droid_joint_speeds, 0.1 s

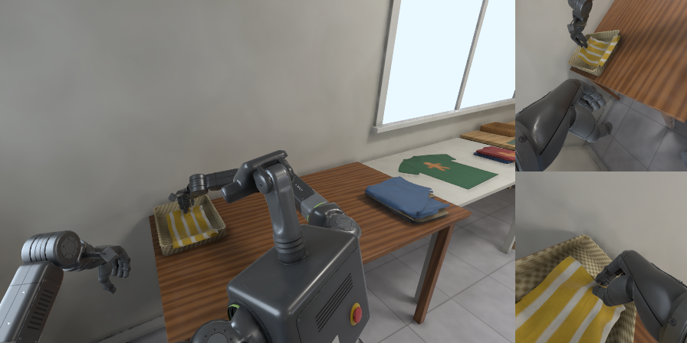R joints 120 20 -110 69 64 -55 68, 757 -107 80, 21 -1 -98, 97 -8 21, 0, tips 16 36 124, 21 51 126, 4 51 126, -13 47 122, -28 49 110. L joints 114 74 -70 113 111 -79 -9, 454 267 173, 0 0 -100, -60 80 0, 34, tips 15 -22 124, 21 -71 125, 4 -71 125, -13 -72 122, -27 -74 109. Torso joints 128. Base. Camera -180 367 701, 64 -65 -41, -73 -69 -5

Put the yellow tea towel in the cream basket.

[-0.03, -0.01, 0.00, -0.03, -0.01, 0.02, -0.01, 1.00, 0.000, 0.000, 0.000, 0.000, 0.000, 0.000, 0.000, 0.000, 0.000, 0.000, 0.000, 0.000, 0.000, 0.000, 0.000, -0.01, 0.00, 0.00, 0.00, 0.00, 0.01, 0.00, 0.64, 0.000, 0.000, 0.000, 0.000, 0.000, 0.000, 0.000, 0.000, 0.000, 0.000, 0.000, 0.000, 0.000, 0.000, 0.000, 0.002, 0.000, 0.000, 0.00]
